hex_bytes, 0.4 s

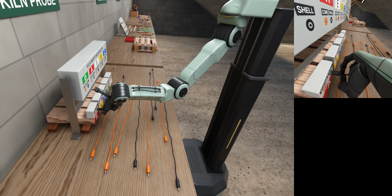R -199 559 720, -46 89 -1, 13 8 99, 0, tips 23 46 127, 31 65 130, 8 53 83, -14 49 74. Base. Camera 622, 3 53 85, 100 -6 0

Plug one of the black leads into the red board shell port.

82D7F18137FE813803FFF80F8367E68117C77DE8008047D77FE8177DA800800800
